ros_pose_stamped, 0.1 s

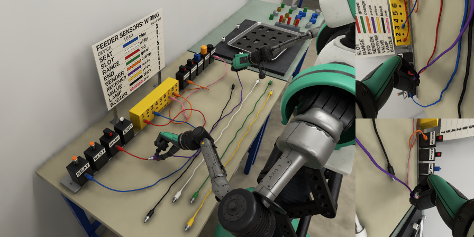R 447 -419 69, 31 -57 -76, 84 54 -5, 2, tips 15 35 124, 16 60 125, 7 45 63, -10 43 56, -22 42 51. L 455 293 68, 41 60 -69, -80 59 4, 2, tips 15 -35 124, 16 -60 125, 6 -45 63, -10 -43 56, -22 -42 51. Base. Camera 55 764 840, 40 -61 -69, -84 -55 -1
right_pose: {position: {x: 0.4466, y: -0.4187, z: 0.0693}, orientation: {x: 0.444, y: 0.826, z: -0.189, w: 0.292}}
right_gripper: {position: 0.0018}
right_thumb: {thumb_x: 0.0148, thumb_y: 0.0354, thumb_z: 0.1236}
right_index: {index_x: 0.0157, index_y: 0.0598, index_z: 0.1253}
right_middle: {middle_x: 0.0067, middle_y: 0.0447, middle_z: 0.0629}
right_ring: {ring_x: -0.0102, ring_y: 0.0428, ring_z: 0.0563}
right_little: {little_x: -0.0219, little_y: 0.0418, little_z: 0.0511}
left_pose: {position: {x: 0.4553, y: 0.2926, z: 0.0682}, orientation: {x: -0.409, y: 0.824, z: 0.192, w: 0.341}}
left_gripper: {position: 0.0020}
left_thumb: {thumb_x: 0.0147, thumb_y: -0.0355, thumb_z: 0.1235}
left_index: {index_x: 0.0156, index_y: -0.0598, index_z: 0.1251}
left_middle: {middle_x: 0.0064, middle_y: -0.0451, middle_z: 0.0629}
left_ring: {ring_x: -0.0101, ring_y: -0.0432, ring_z: 0.0561}
left_little: {little_x: -0.0216, little_y: -0.0416, little_z: 0.0510}
base: {forward: 0.0000, left: 0.0000, turn_left: 0.000}

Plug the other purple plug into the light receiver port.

right_pose: {position: {x: 0.4716, y: -0.3973, z: 0.0757}, orientation: {x: 0.373, y: 0.865, z: -0.165, w: 0.292}}
right_gripper: {position: 0.0000}
right_thumb: {thumb_x: 0.0170, thumb_y: 0.0523, thumb_z: 0.1176}
right_index: {index_x: 0.0187, index_y: 0.0428, index_z: 0.1192}
right_ring: {ring_x: -0.0103, ring_y: 0.0428, ring_z: 0.0554}
right_little: {little_x: -0.0215, little_y: 0.0417, little_z: 0.0510}
left_pose: {position: {x: 0.4779, y: 0.2682, z: 0.0750}, orientation: {x: -0.341, y: 0.854, z: 0.169, w: 0.355}}
left_gripper: {position: 0.0000}
left_thumb: {thumb_x: 0.0167, thumb_y: -0.0515, thumb_z: 0.1175}
left_index: {index_x: 0.0188, index_y: -0.0439, index_z: 0.1191}
left_middle: {middle_x: 0.0063, middle_y: -0.0453, middle_z: 0.0630}
left_ring: {ring_x: -0.0103, ring_y: -0.0426, ring_z: 0.0563}
left_little: {little_x: -0.0210, little_y: -0.0408, little_z: 0.0518}
